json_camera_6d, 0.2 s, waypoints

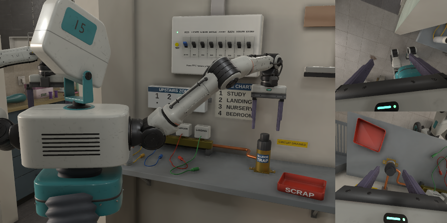R 393 60 1231, -2 98 20, -96 -7 28, 82. L -478 16 1251, -1 98 21, 100 -1 8, 128. Base. Camera 501, 1 -98 -20
{"right": {"position": [0.393, 0.060, 1.231], "rotation": [-0.288, 0.187, -0.939, -0.958, -0.074, 0.278], "gripper": 0.082}, "left": {"position": [-0.478, 0.016, 1.251], "rotation": [-0.078, -0.205, 0.976, 0.997, -0.005, 0.078], "gripper": 0.128}, "base": [0.000, 0.000, 0.000]}

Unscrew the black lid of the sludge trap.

{"right": {"position": [0.399, 0.064, 1.248], "rotation": [-0.473, 0.177, -0.863, -0.881, -0.108, 0.460], "gripper": 0.082}, "left": {"position": [-0.478, 0.016, 1.251], "rotation": [-0.078, -0.204, 0.976, 0.997, -0.006, 0.078], "gripper": 0.128}, "base": [0.000, 0.000, 0.000]}
